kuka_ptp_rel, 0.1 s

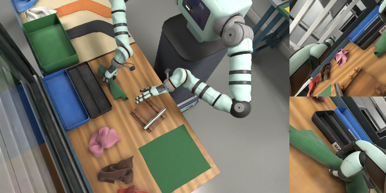R joints 78 24 -95 77 56 -63 103, 548 -1 833, 0 0 -100, 99 14 0, 18, tips 13 25 104, 18 56 105, 4 56 104. L joints 34 66 -62 132 15 -82 114, 443 219 917, 41 -1 -91, -91 0 -41, 25, tips 47 -87 62, 22 -121 82, 4 -129 85. Torso joints 293. Base. Camera 751 552 1938, -27 -31 -91, -87 49 8

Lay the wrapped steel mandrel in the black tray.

R: PTP_REL {A1 -0.43, A2 -0.30, A3 -0.07, A4 -0.60, A5 -0.49, A6 0.41, A7 -0.13}
R: GRIP(3.8)
L: GRIP(24.4)
